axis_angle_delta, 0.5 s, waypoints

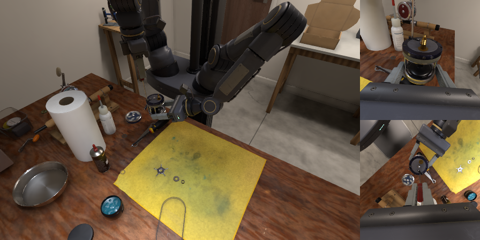R 441 70 245, -2 7 -100, 56 83 5, 11. L 412 99 73, 31 -89 -34, -95 -32 0, 69. Base. Camera 863 514 594, -60 -41 -69, -56 83 0

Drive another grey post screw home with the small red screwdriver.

right position: 0.0 -0.4 -0.1; rotation: 0.02 -0.07 1.00 68.6; gripper: 0.0
left position: 0.0 0.0 0.1; rotation: -0.94 -0.01 -0.35 0.3; gripper: 5.9
base: 0.0 0.0 0.0
